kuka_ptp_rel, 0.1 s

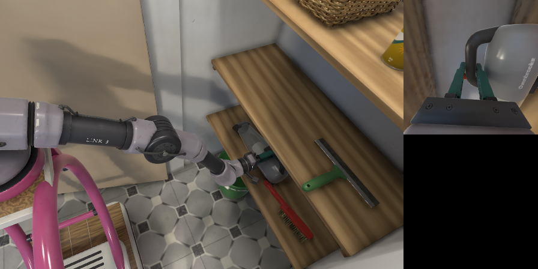R joints 95 115 -11 33 19 -69 -62, 124 -946 159, 0 -100 -1, -1 1 -100, 25. Camera -220 -396 1069, 50 -27 -82, -41 -91 5

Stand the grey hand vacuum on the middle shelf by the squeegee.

PTP_REL {A1 -0.06, A2 -0.45, A3 0.07, A4 0.69, A5 0.05, A6 -0.30, A7 0.10}
GRIP(0.0)
